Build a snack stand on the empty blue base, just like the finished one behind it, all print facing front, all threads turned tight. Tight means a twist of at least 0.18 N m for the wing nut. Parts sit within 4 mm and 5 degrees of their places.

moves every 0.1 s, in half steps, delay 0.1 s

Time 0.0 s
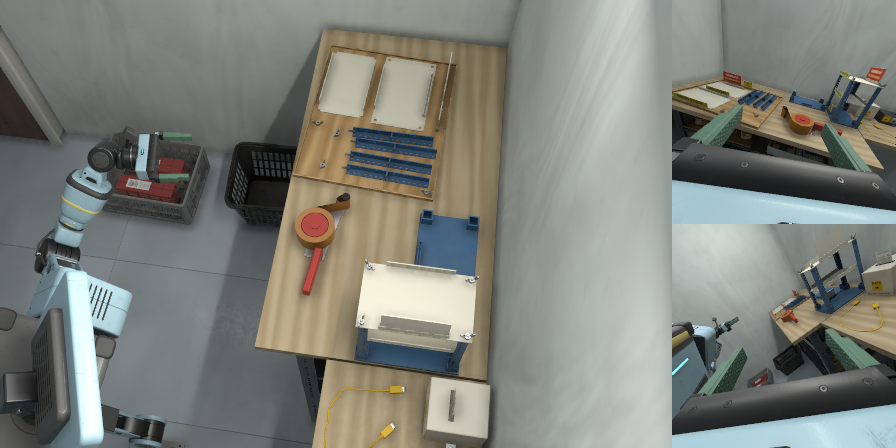C563 R417888295539507592587530461110e344915196 L396888500600506503503502400110e305928445

hold
R500494500 L500494500
R500478500499500498500e499486504 L498480501499500498500e496480501
R498460501e496468508 L498462501e492462501
R498446501499500498500e496456508 L498450501e490452503
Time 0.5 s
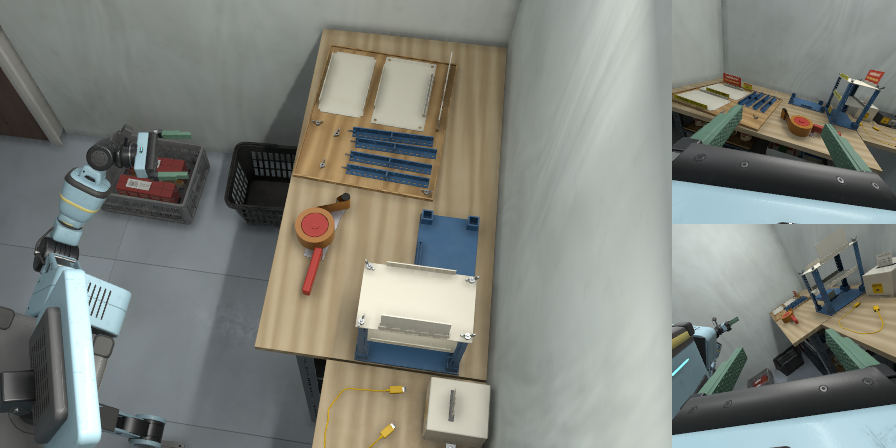C563 R417884295539507592587529461110e344913196 L396885500600505503503502400110e305927446

R498442501e500454506 L500444500499500498500e492450507
R498446501500500500500e498456507 L500450500e494454506
R500456500e492458509 L500458500e495460504
R500460500e490460509 L500460500e496460506
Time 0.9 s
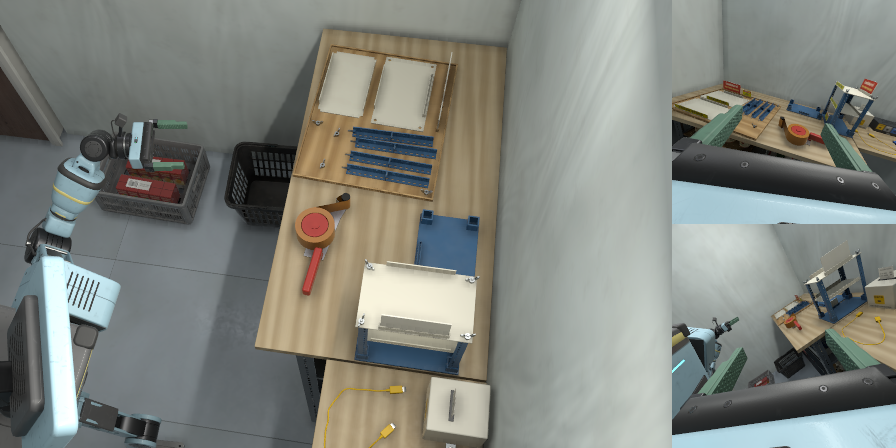C563 R417872295539506592587529461110e344903198 L396873500600504503503501400110e303916447

R500466500e489462512 L500464500501500502500e494460506
R504484499501500502500e483470514 L502478499501500504500e494466502
R504502499501500504500e487488511 L504494499501500504500
Re496500506
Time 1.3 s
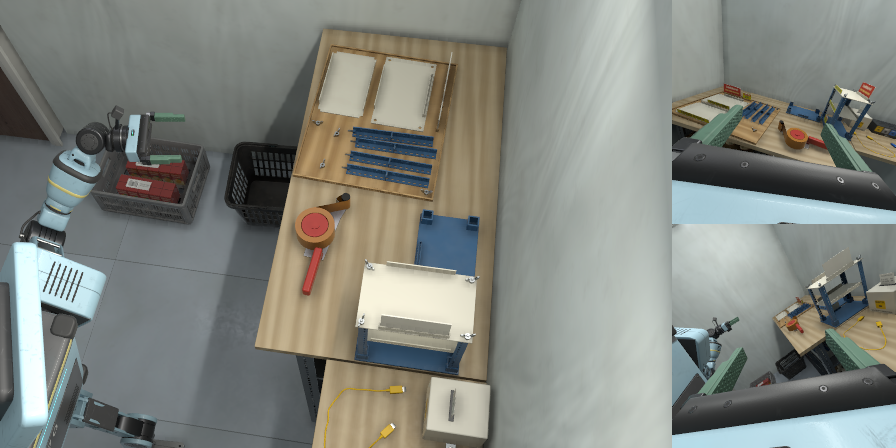C563 R417866294539506592587529461110e341895201 L396867500600505503503502400110e302908448

L500504500
R500494500
hold
R500494500 L506494500502500499500
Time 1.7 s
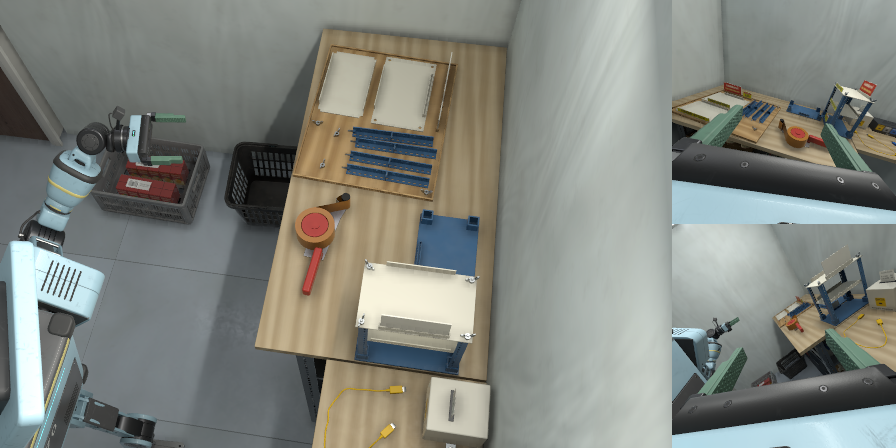C563 R417867295539507592587531461110e341896201 L396868500600506503503502400110e302908448

R504478499 L529482505515496499500
R504464499 L555466507528490497500
R500464500 L578444506542486495500
R496474501 L587426503550484492500
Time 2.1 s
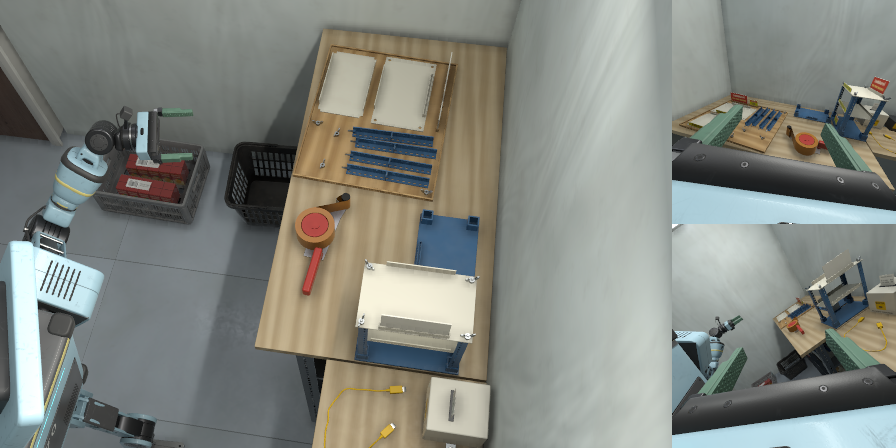C563 R418862294539506592587531461110e343894201 L405862501600504509508517402110e305906451

R496486501 L587412495555484488500
L579406485556486486500
R500498500 L568402471556488484500
L560398459557488481500
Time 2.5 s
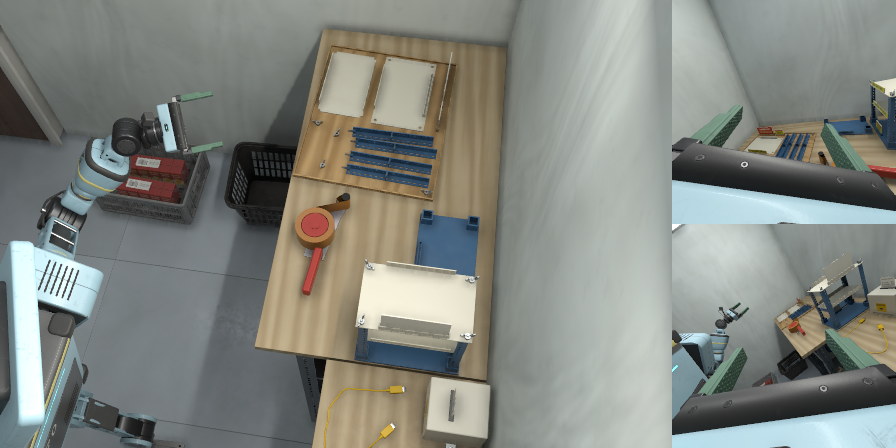C563 R417860295539507592587531461110e344892200 L423844499598490518521553418110e315901460

L553396449556490479500
L544396441556492478500e549472526
L536398431555494476500e547470522
L529404421553494476500e548474518
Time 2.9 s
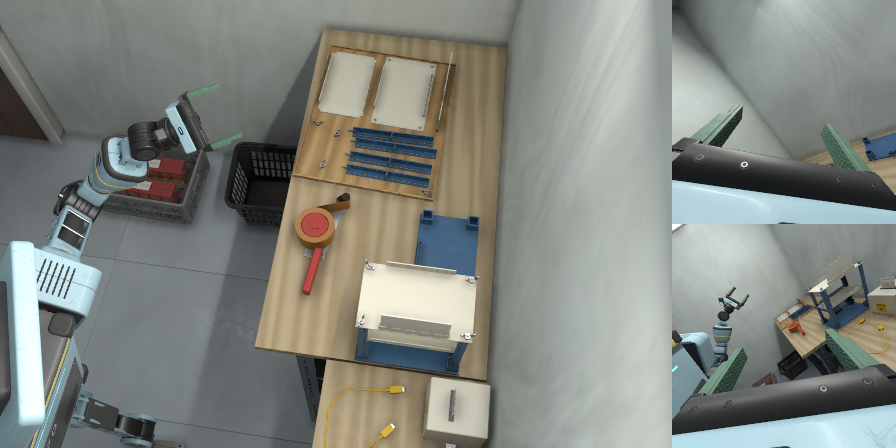C563 R417860295539507592587531461110e344892200 L434822487593467516536577448110e327895467

L519408412553496474500
L512418403555498474500
L509418398555498474500
L506424395555500474500
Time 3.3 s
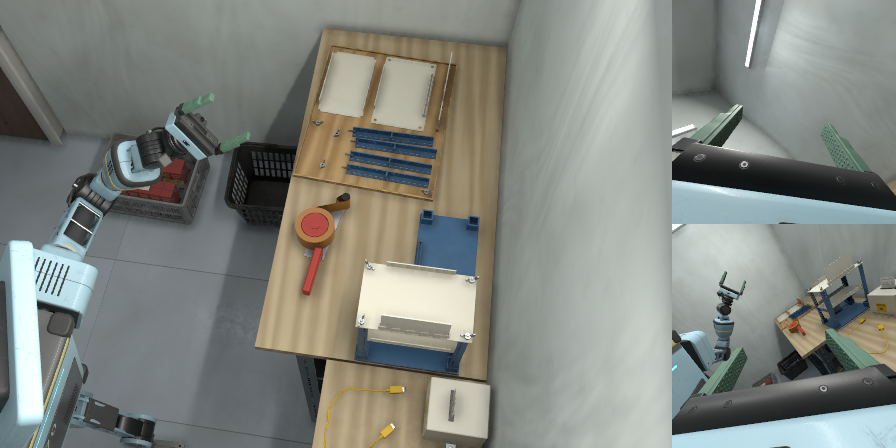C563 R417860295539506592587531461110e344892200 L438802467584446500553583483110e337889470

L501436392555500474500
L494450386553502474500
L489460382553504474500
L484470379555504474500
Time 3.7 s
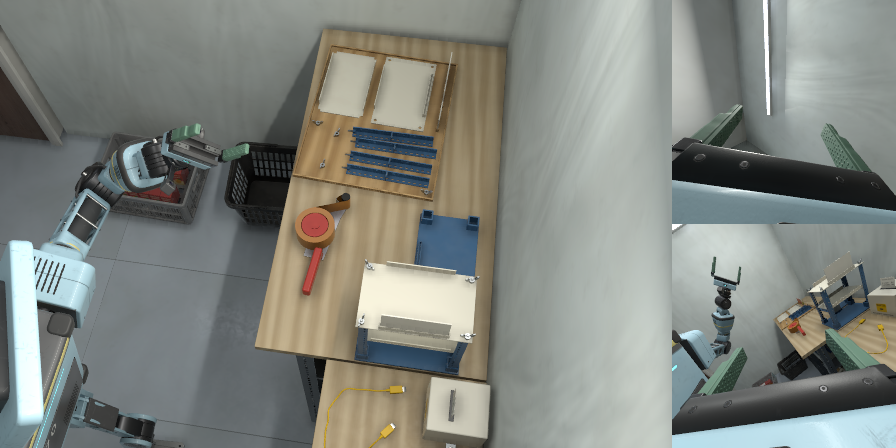C563 R417859295539507592587531461110e344892200 L437789443572435475569571514110e344881473

L482476380555504474500
L482482380555504474500
L480494382555504474500
L478508389555506474460
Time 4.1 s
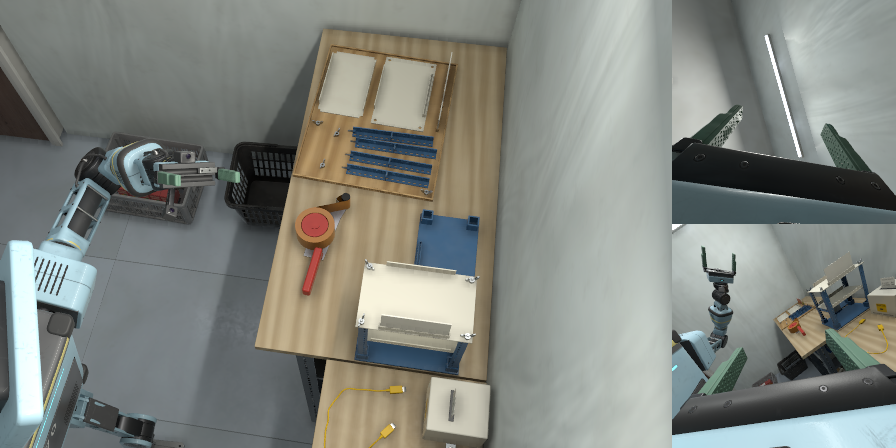C563 R417859295539506592587531461110e344892200 L433785417558438447581545537110e348869476

L476524396553506476460
L476534401553506476460
L474540401555508476460
L475544403556508478460
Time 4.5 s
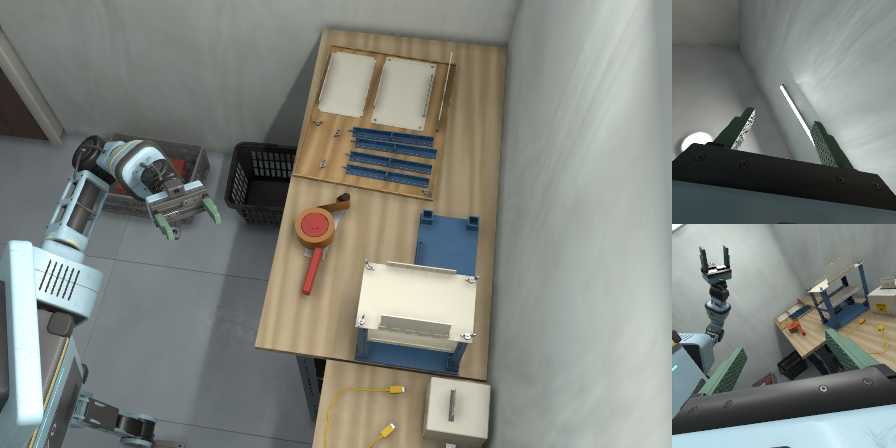C563 R417859295539506592587531461110e344892200 L428791394544455423589512544072e350857477

L478550413556506478461
L482556426556506478500
L484568440556506478500
L486576452556504478500
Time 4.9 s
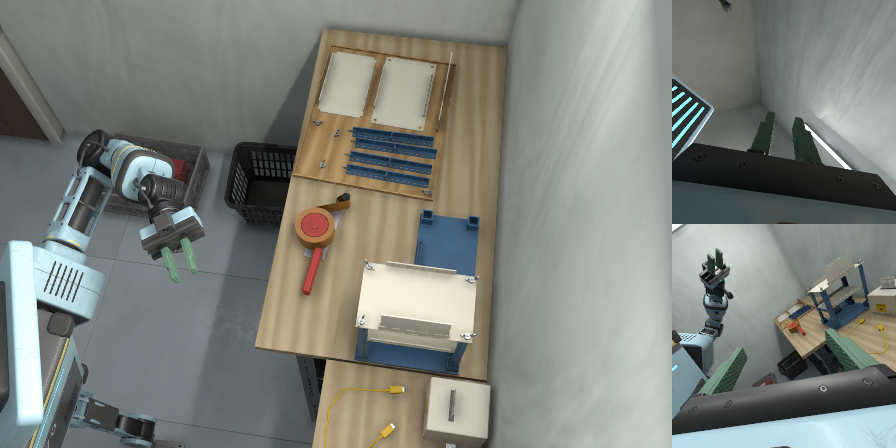C563 R417859295539506592587531461110e344892200 L423803376534484407590479537026e356849476

L489580459556504479500
L490580463556506479500
L493578473557506481500
L497578484557504481500
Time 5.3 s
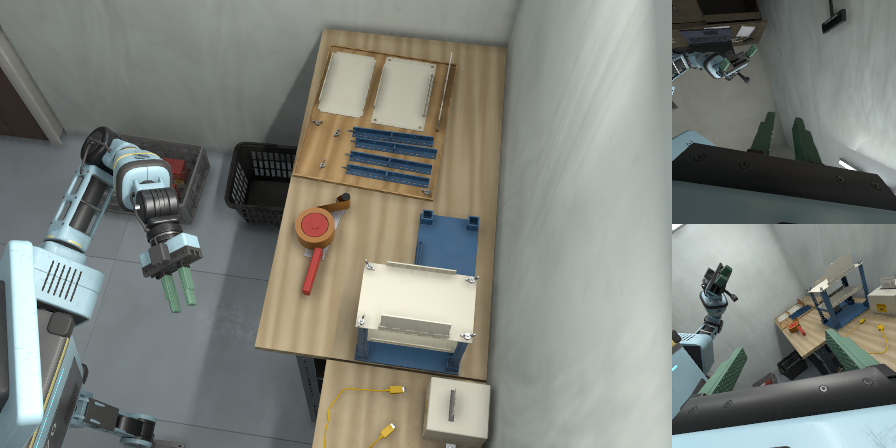C563 R417859295539506592587531461110e344892200 L421820368531519407586452518026e360844474

L501578502557502481500
L505576515557502481500
L507572523558502483500
L509570527560500483500
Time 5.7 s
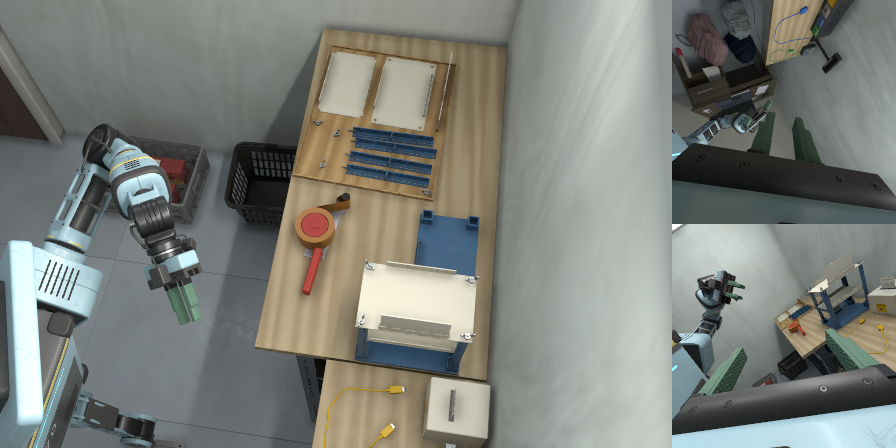C563 R417859295539506592587531461110e344892200 L421837369534552421578438493026e363839473

L512564536558500483500
L514556548558498483500
L515548558558496485500
L517540566558496485500
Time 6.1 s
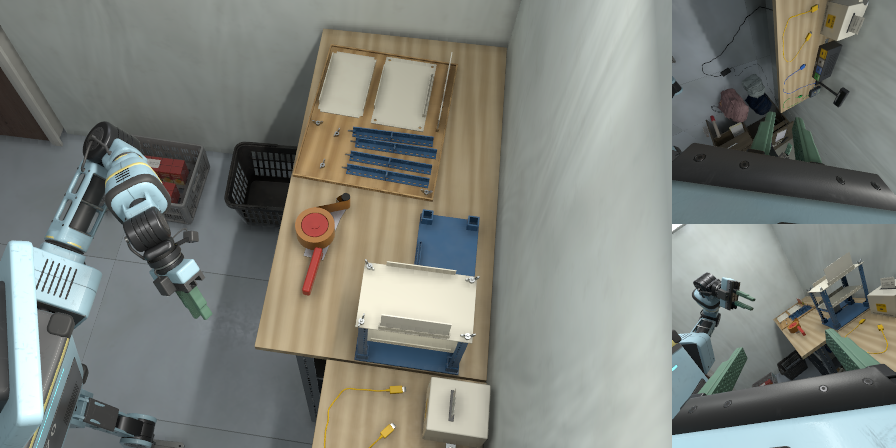C563 R417859295539506592587531461110e344892200 L424850378542576450570438465026e366834471

L519530570558496483500e510486491
L520520573558494483500e508488493
L518510580558492483500e504488494
L516498581556492484500e502486493
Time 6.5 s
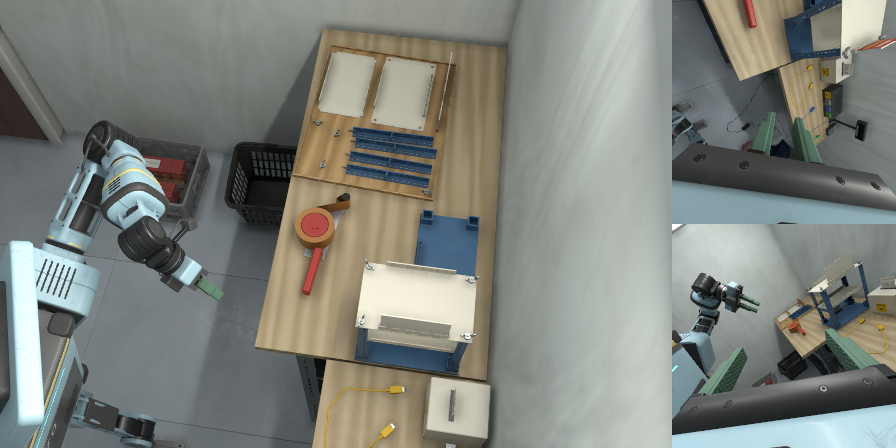C563 R417860295539507592587531461110e344892200 L428856394553584487565450442026e367831469

L514492567546494487500e501488496
L510492549535494491500e503492497
L505494528520496496500
hold
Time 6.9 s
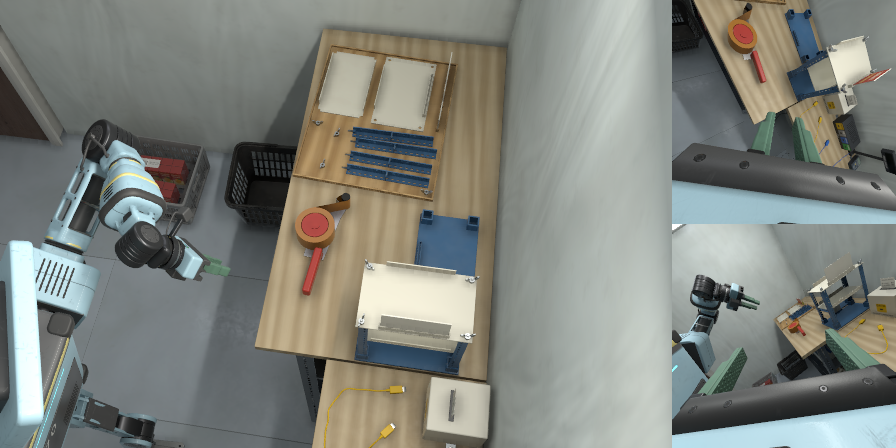C563 R417859295539506592587530461110e344892200 L430854407560578514563464432026e367829469

hold
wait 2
B500501500
B501503500
B502505500
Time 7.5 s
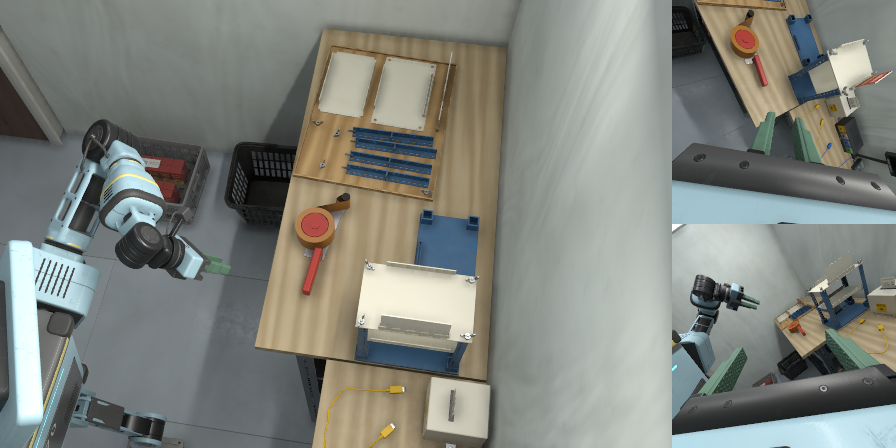C563 R417859295539506592587531461110e344892201 L430854408560578516564465431026e367828468

B503508499
B503510499
B504512499
B504514499
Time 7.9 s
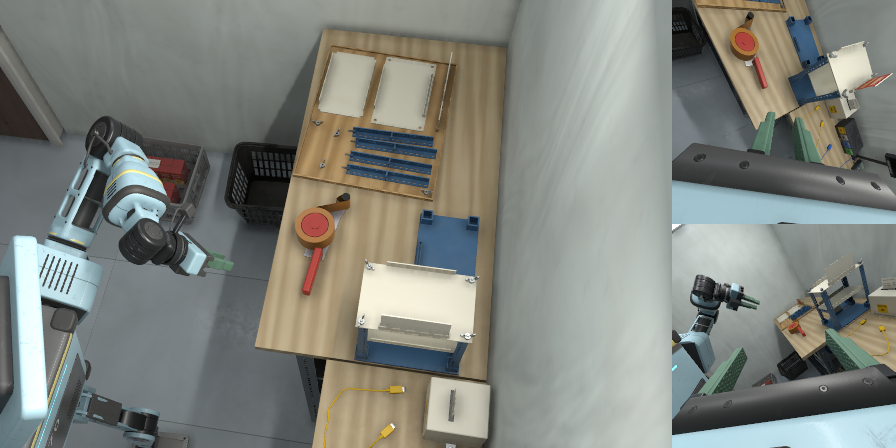C563 R419859297539506592587531461110e345892203 L432854410560578515564465431026e369828471

B505516499
B506517499
B506519499
B507521499
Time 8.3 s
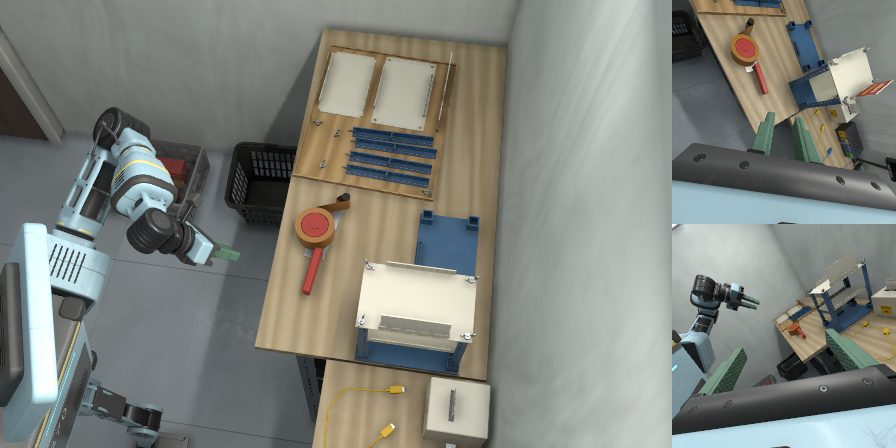C563 R422859303539506592587531461110e348892210 L435854416560578515563465431026e373828477

B508523499
B508525498
B508527498
B509528498
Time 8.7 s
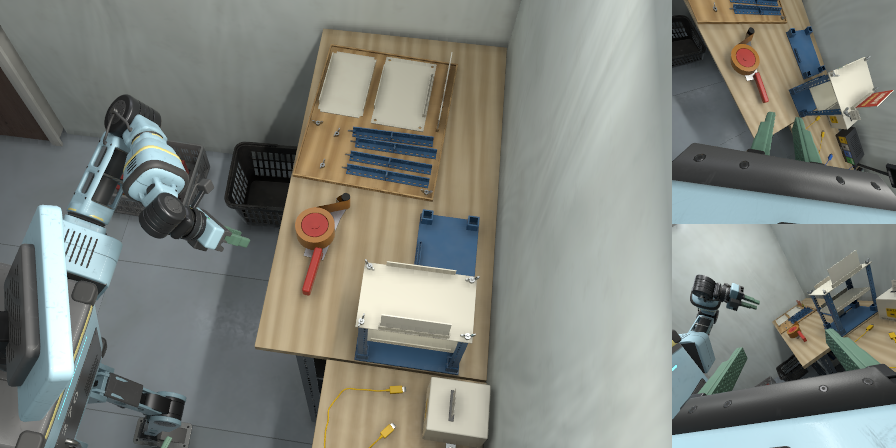C563 R427859312540506592587531460110e352892219 L441854425560578515563465431026e378828486

B510529498
R500500500 B510531498
B511533498
B511534498
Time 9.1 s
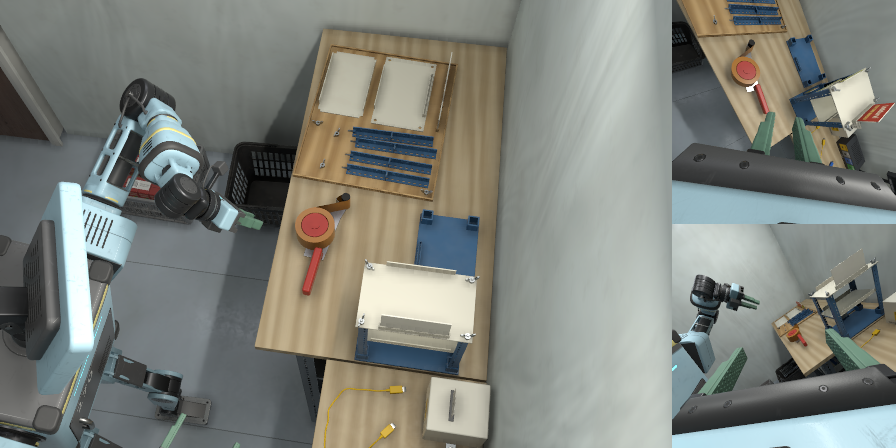C563 R432859323540506591586531460110e357892230 L447854436560578515563465431026e385828498

B511534498
B512535498
B512537498
B512538498
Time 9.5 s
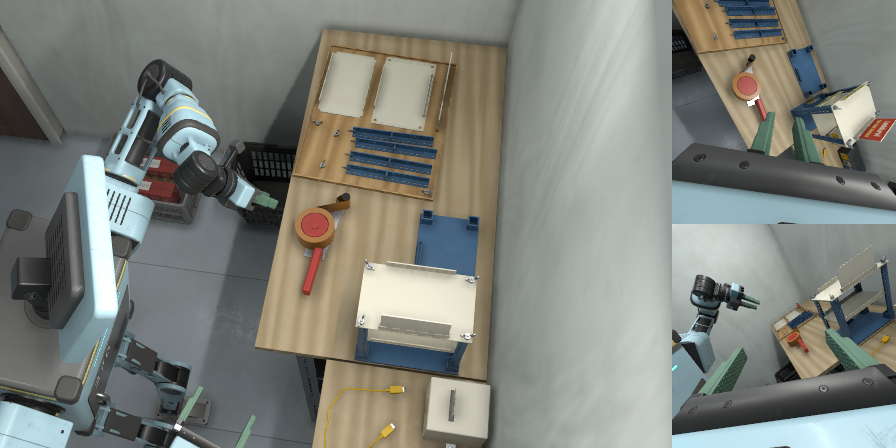C563 R439859337541506591586531459110e364892244 L455854449561578514562465430026e393828512

B513539497
B513539497
B513539497
B513540498
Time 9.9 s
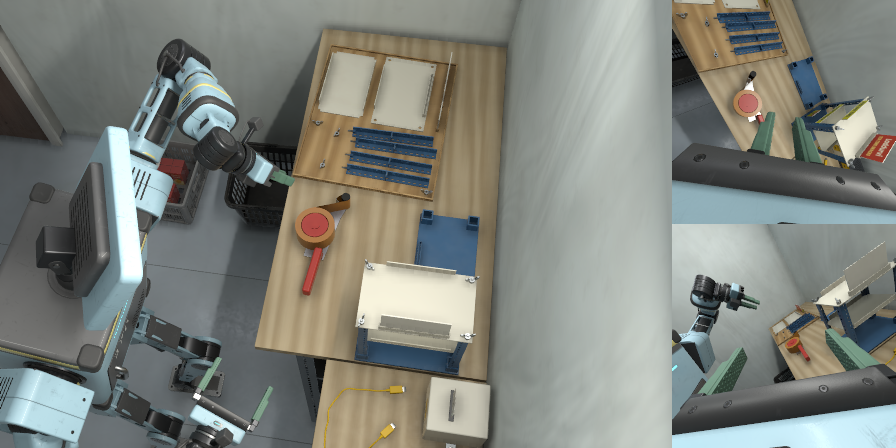C563 R447859352541507591586531459110e371892260 L464854464561578514562465430026e403828527

B513540498
B513541498
B513541497
B513541497
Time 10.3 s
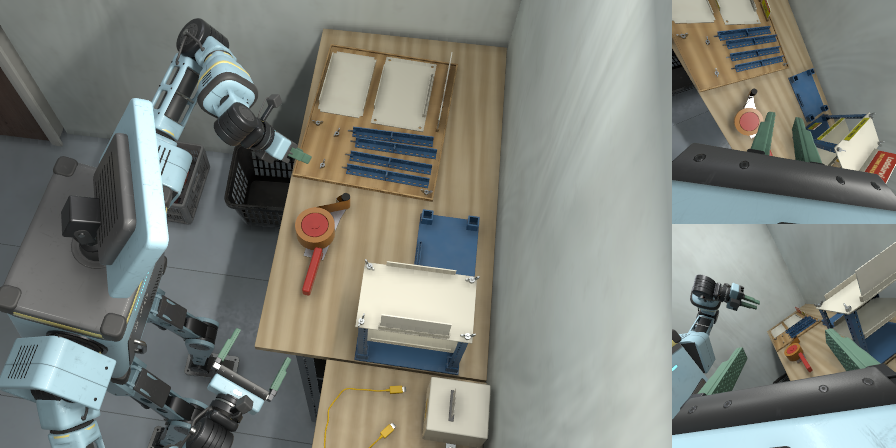C563 R456859367542506591585531458110e379892276 L473854480561578513561465429026e412828543

B514540497
B514540498
B513540498
B513540497
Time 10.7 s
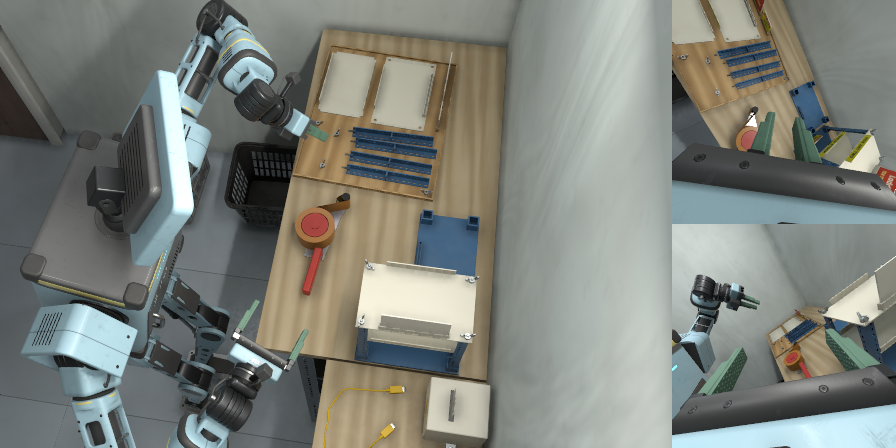C563 R465859383543506590585531457110e387892292 L483854495561578513561465429026e423828559

B513539497
B512538498
B512537498
B512537497
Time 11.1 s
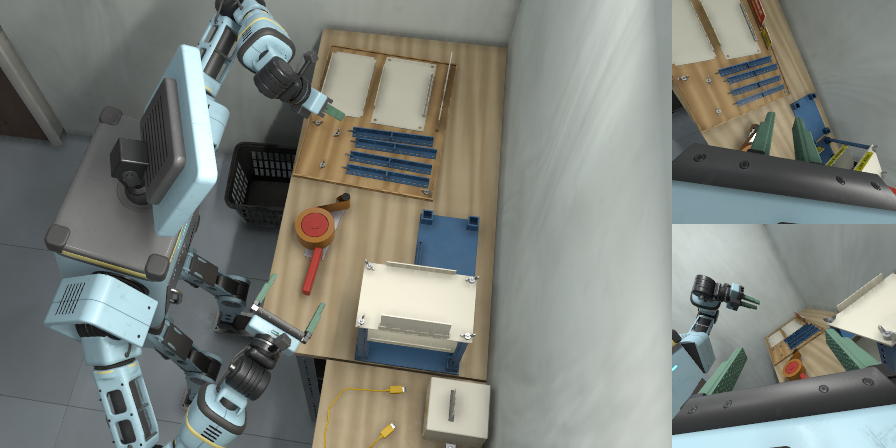C563 R473859398543507590585531457110e395892307 L492854510561578512560465428026e432828574

B512536497
B511535498
B511533498
B511532498
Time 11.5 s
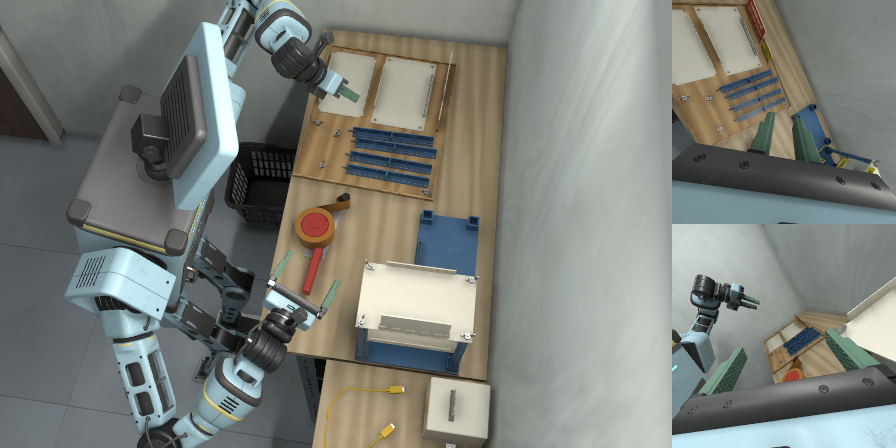C563 R481859411544507590584531456110e402892322 L501855523561578512560465428026e441828588

B510531498
B509530498
B509528498
B509527499
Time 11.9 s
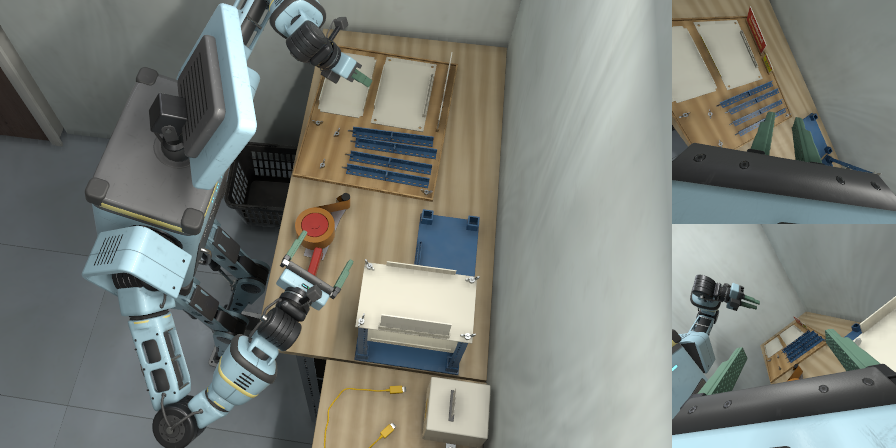C563 R488859423545507589584531456110e408892334 L509854535561578512559465428026e450828600

B508525499
B508523498
B507521498
B506519499
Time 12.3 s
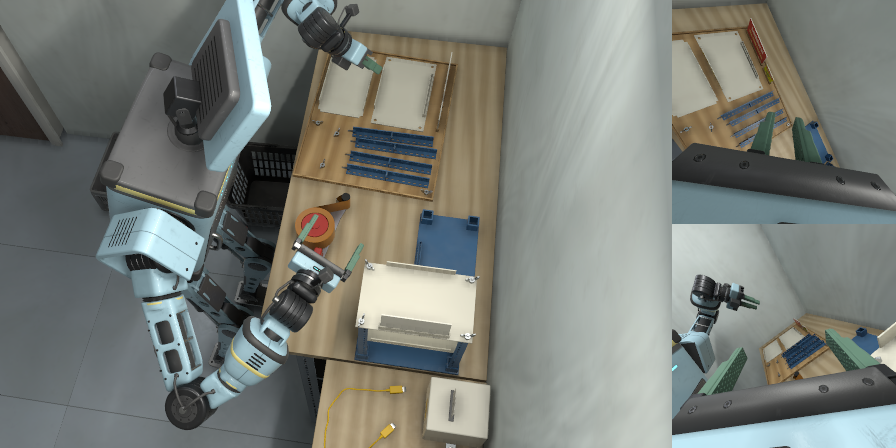C563 R494859433545507589584531455110e414892344 L515854544561578511559465427026e456828609

B506517499
B505515499
B504514499
B504512499
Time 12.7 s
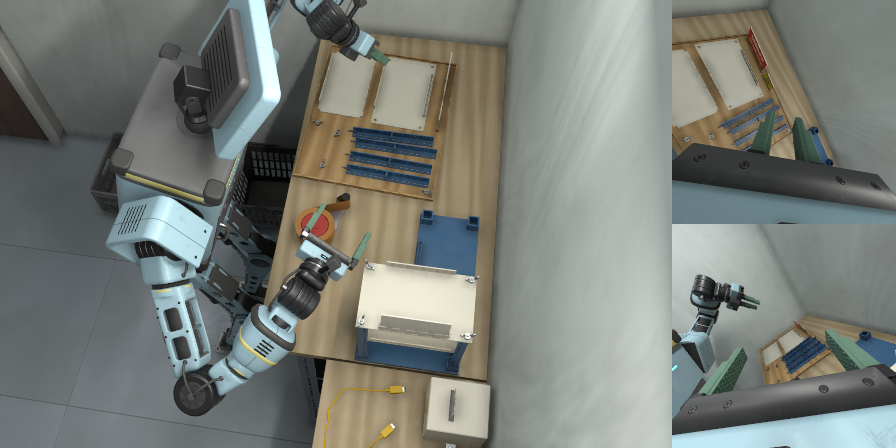C563 R498859439545507589584531455110e417892351 L519854551561578511558465427026e461828616

B503510500
B502507500
B502505500
B501503499
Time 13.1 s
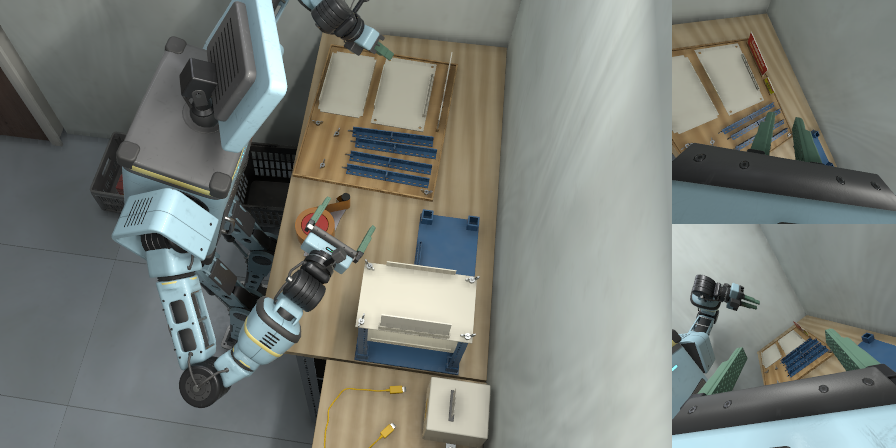C563 R500859443545507589584531455110e419892355 L522855555561578511558465427026e463828620

hold
hold
hold
hold
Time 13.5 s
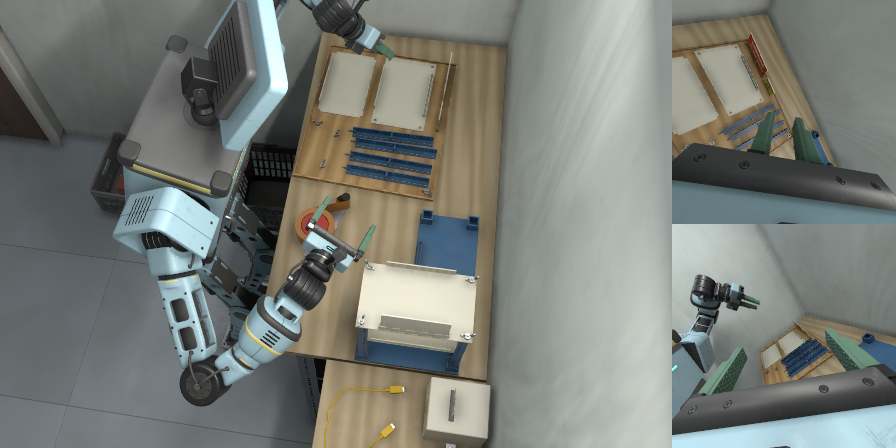C563 R500859444546507589584531455110e420892355 L522854555561578511558465427026e464828621

Le489484499
Le481474500
Le480472498
L499500498e482472497
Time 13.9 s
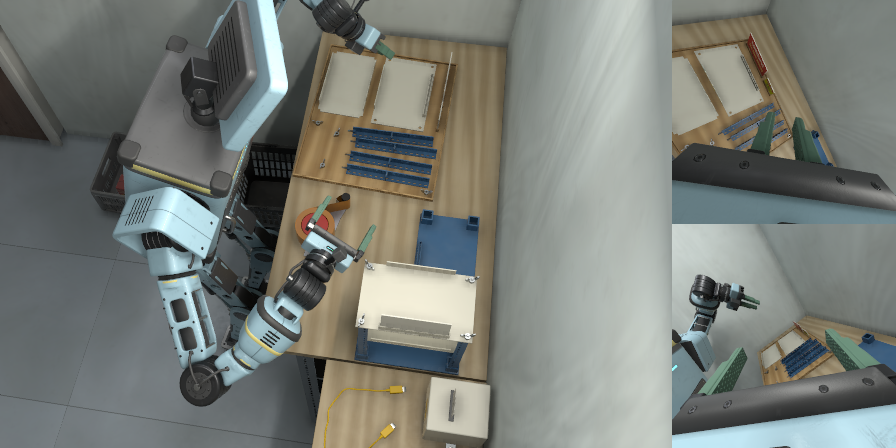C563 R500859444546506589584531455110e420892355 L522854555561578511558465427026e462825621

Le480470496
Le477468495
Le475466494
Le474462492
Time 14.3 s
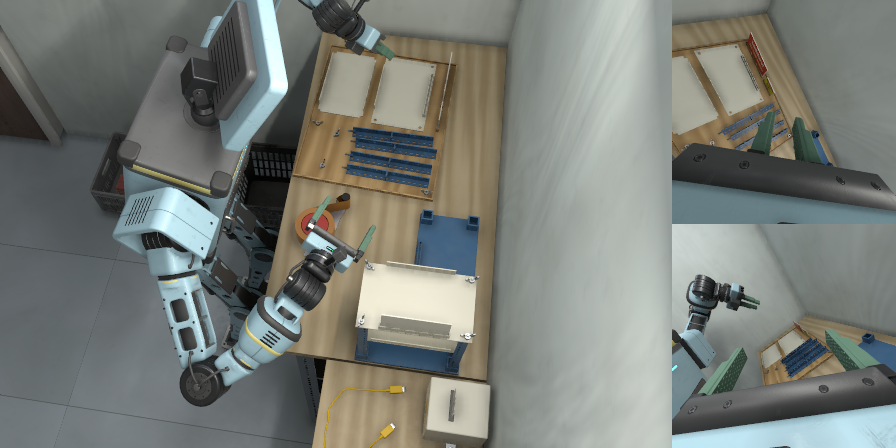C563 R500860444546507589584531455110e420892355 L522855555561578511559465427026e458819620

Le473460488
L499500498500502500500e470458485
Le468456481
Le465452478
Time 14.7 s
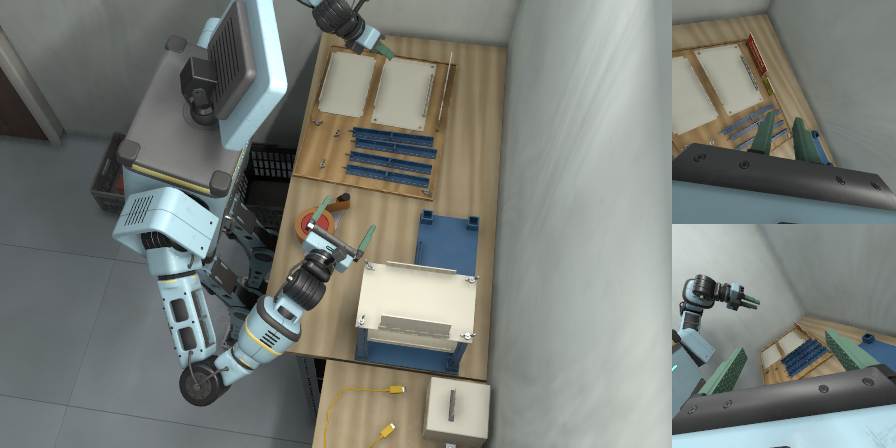C563 R500860444546507589584531455110e420892355 L522855555561578511558465427026e451811617

Le466450473
L497496503e465458476
L483476514501500502500e459486497
L468456530499500504500e452518522
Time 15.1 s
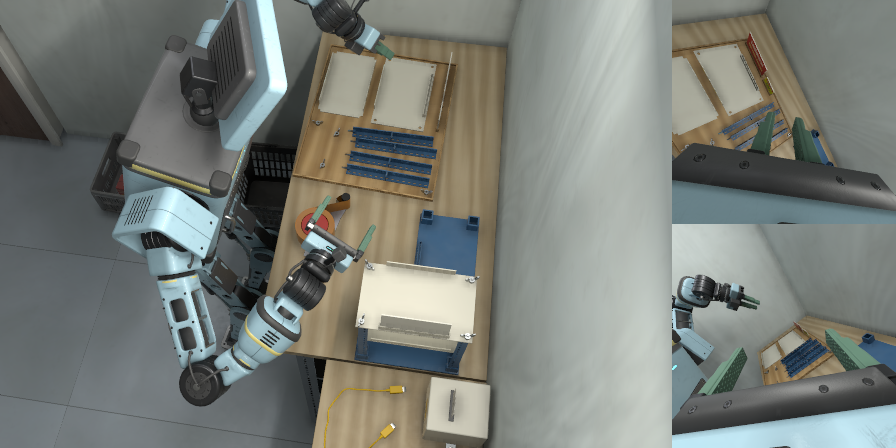C563 R500859444546506589584531455110e420892355 L522854555561578511558464427026e444800612

L453438549498500507500
L446430566495500510500
L449440582492504513500
L456458590490508516500
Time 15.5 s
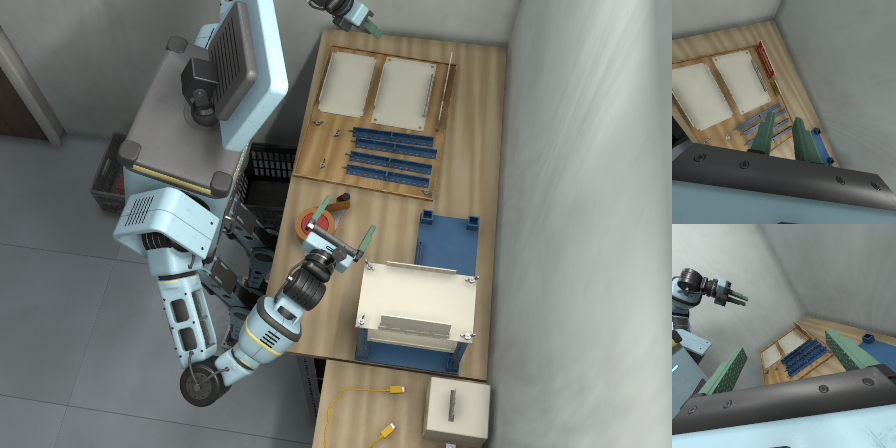C563 R500859444546506589584531455110e420892355 L513842565557581509560466428026e432808619

L465488585485516520500e478590543
L474512576483522520500e467568528
L487544551479532520500e466554518
L497572522476540516500e475546513
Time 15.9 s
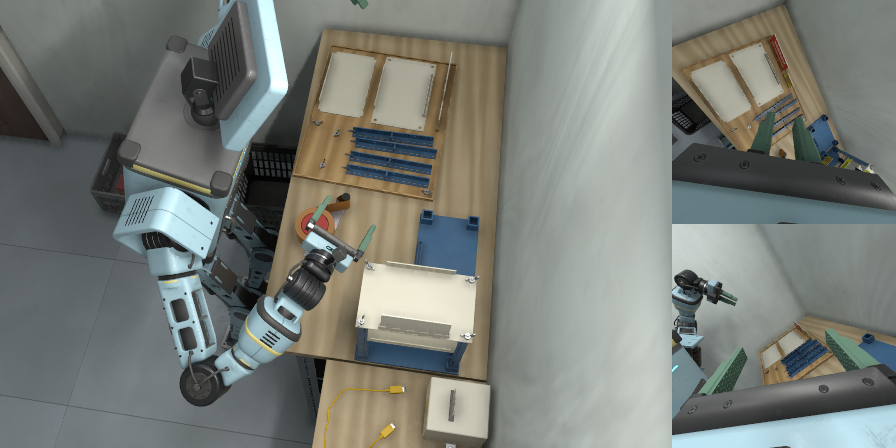C563 R500859444546506589584531455110e420892355 L505838583547588493555464425026e426826628

L508586485477546512500e493538511
L517588455479548507500
L522586427482548504500
L523580410485548499500
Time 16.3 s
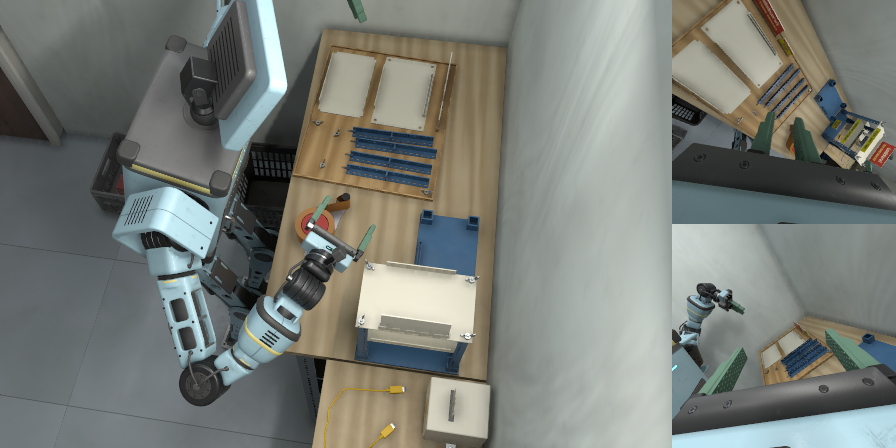C563 R500859444546507589584531455110e420892355 L506855581531588464532454417026e424835631

L522570400488548496500
L521562396489546493500
L521556392491544490500
L520550393492542490500
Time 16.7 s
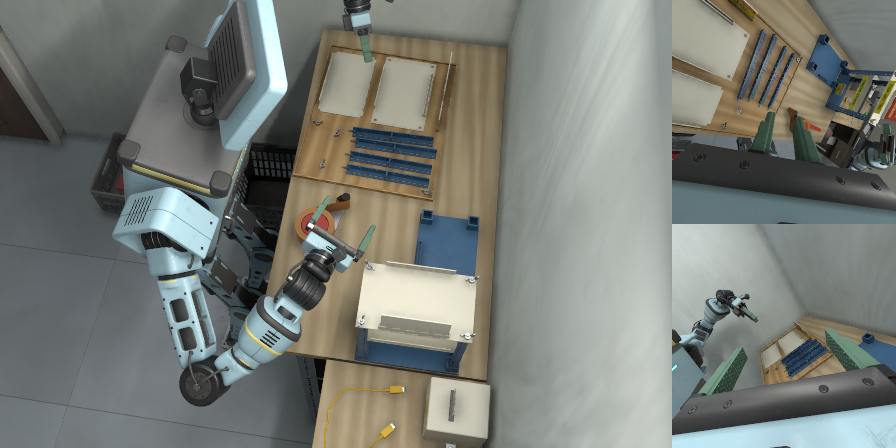C563 R500859444546507589584531455110e420892355 L511870560517583446501445416026e440843632

L518546389494542489500
L518542387496544487500
L515540386497544484500e610568443
L513538386499544484500e604560432
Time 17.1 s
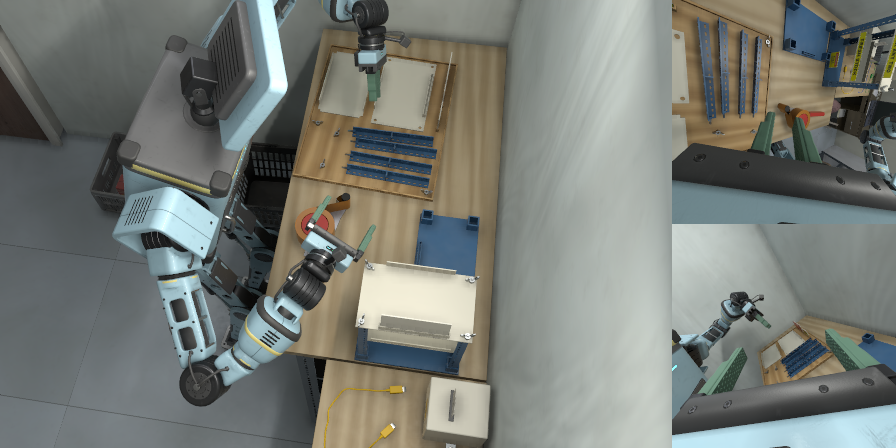C563 R500859444546507589584531455110e420892355 L515881536504579439469443424026e463858625

L513536386498544482500
L514538388500544481500
L516540387503546478500
L516540389505546477500
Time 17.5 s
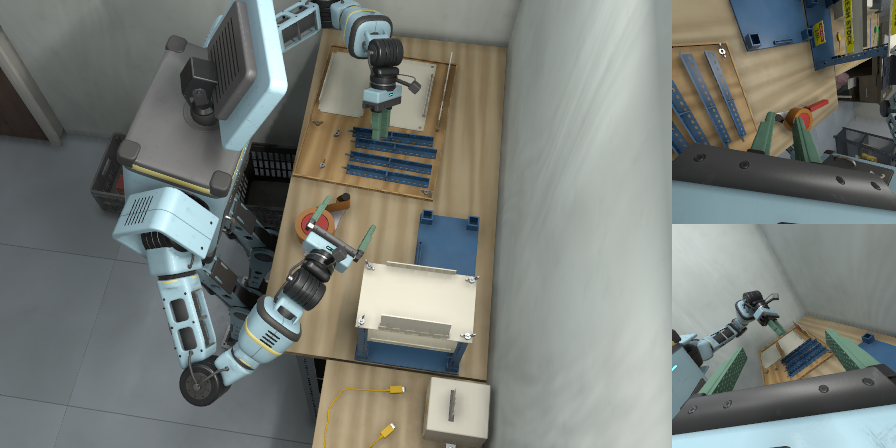C563 R500859444546507589584531455110e420892355 L518889512493579439439448440026e485870608

L519544391506548475500
L525546395508548472500
L531552401510548472500
L538556410510548472500
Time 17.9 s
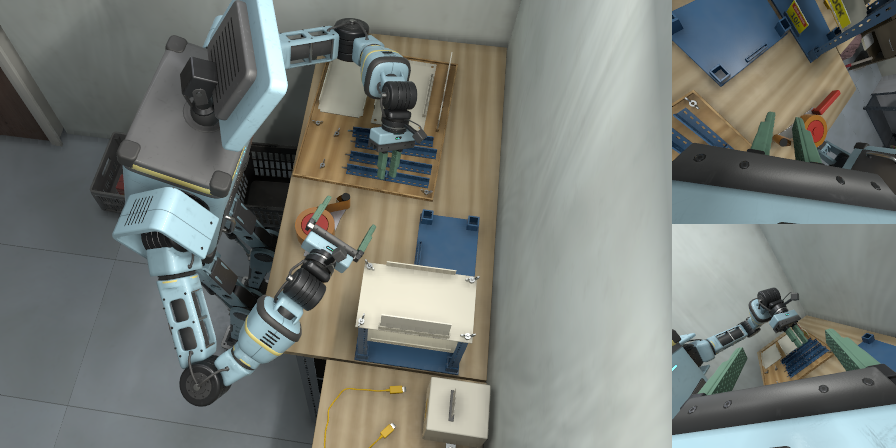C563 R500859444546507589584531455110e420892355 L523899488487583446413464466026e500877584

L547562417512546471500
L558568426512542471500
L565574436512536473500
L571578447511530475500
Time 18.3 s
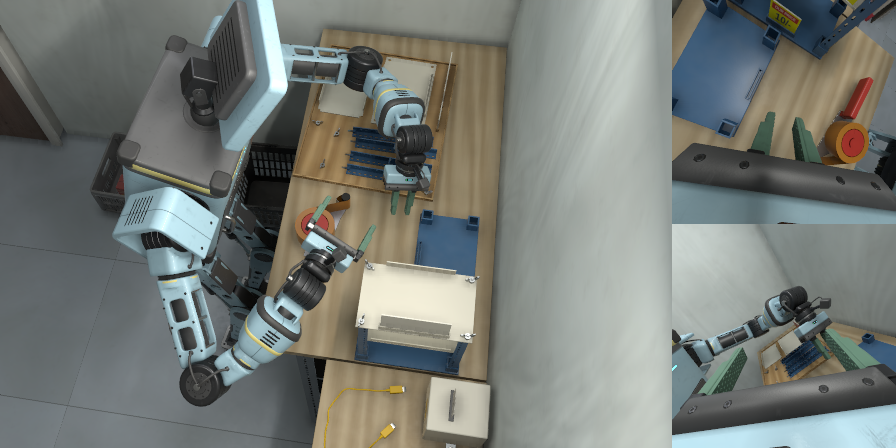C563 R500859444546507589584531455110e420892355 L532912470488590458401485497026e507878561

L567570461508522480500
L555558476506514485500
L534534489503508491500
L514512498
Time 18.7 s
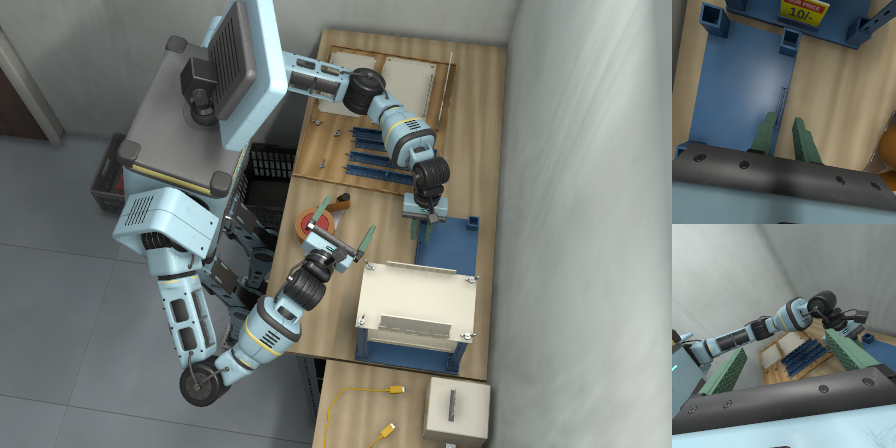C563 R500859443546507589584531455110e420892355 L546927460494594466401499515026e508879543

hold
hold
hold
hold
